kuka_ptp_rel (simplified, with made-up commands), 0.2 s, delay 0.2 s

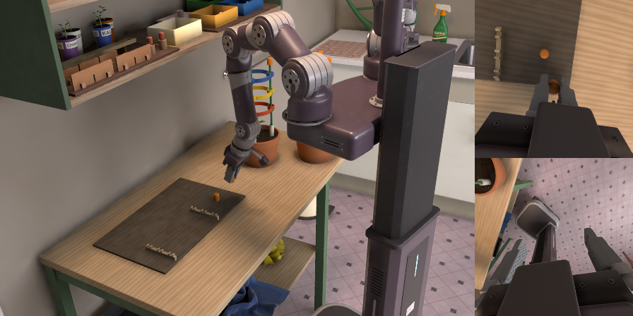R joints 72 -8 28 131 0 29 -36, 131 -405 401, 0 0 -100, -58 -82 0, 94. L joints -8 55 42 93 11 -33 10, 413 161 109, 39 5 -92, 20 -98 4, 19. Torso joints 927. Base. Camera -712 1148 977, 65 -59 -47, -69 -72 -6

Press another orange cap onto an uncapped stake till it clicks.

L: PTP_REL {A1 -2.55, A2 -6.81, A3 -1.32, A4 4.26, A5 -3.46, A6 2.42, A7 0.79}
L: GRIP(0.0)
